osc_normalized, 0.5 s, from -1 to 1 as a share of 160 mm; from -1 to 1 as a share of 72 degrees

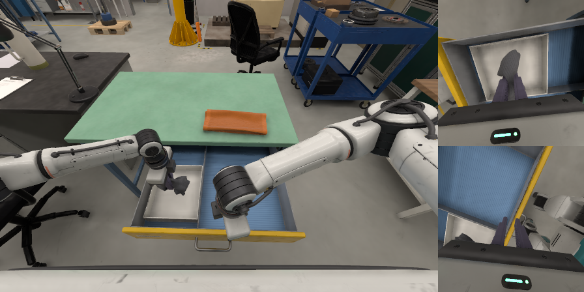R 272 -32 181, 4 -2 -100, -98 -21 -4, 22. L 423 192 105, 0 0 -100, 100 -3 0, 14. Base. Head 0 52. Camera 146 0 700, 62 0 -78, 0 -100 0

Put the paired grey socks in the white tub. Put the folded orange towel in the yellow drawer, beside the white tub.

[0.317, -0.342, 0.205, -0.038, -0.035, 0.244, 0.66, -0.004, 0.004, -0.303, 0.001, 0.003, 0.005, 0.85, 0.000, 0.000, 0.000, 0.000, 0.000]
